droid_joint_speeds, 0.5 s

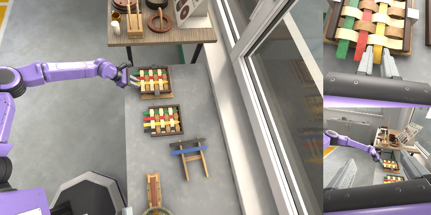R joints 150 65 61 137 -8 -10 121, 372 -3 436, 30 95 -7, 92 -27 30, 94. L joints 101 73 57 78 113 35 -43, 626 478 36, 63 -24 -74, -35 -94 1, 21. Torso joints 587. Camera 491 32 851, 22 30 -93, 89 -45 7

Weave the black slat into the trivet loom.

[-0.01, 0.00, 0.00, 0.00, 0.00, 0.00, 0.00, 0.00, 0.31, 0.08, -0.07, 0.24, -0.40, 0.17, 0.37, 0.78, 0.000]
